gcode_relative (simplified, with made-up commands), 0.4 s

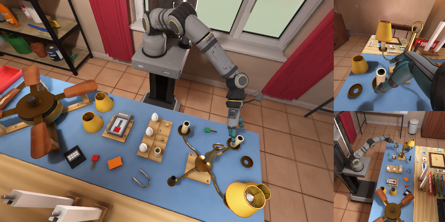R 475 501 952, 25 54 -80, 92 -39 1, 52, tips 12 -5 104, 13 83 105, 6 37 62. Base. Camera 818 262 1511, -54 -10 -83, -28 96 6

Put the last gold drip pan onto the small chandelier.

G91 G1 X-1.0 Y-2.2 Z21.7 A0.0 B0.0 C0.0 S51.7
